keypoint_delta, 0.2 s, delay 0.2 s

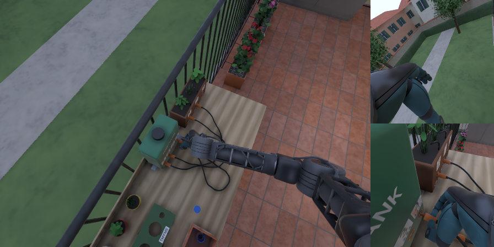R -12 813 261, -52 85 -11, 39 34 86, 1, tips 18 34 107, 19 55 109, 6 45 63, -10 43 56. L -446 133 186, 0 100 0, 33 0 -95, 96, tips 15 12 123, 21 -106 124, 4 -106 125, -13 -107 122. Base. Head -19 66. Camera 850, 0 91 41, 100 0 0

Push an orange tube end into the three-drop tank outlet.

R499502502501501503497498496t501523483i506473476m500500500r500500500 L500500500 E500500
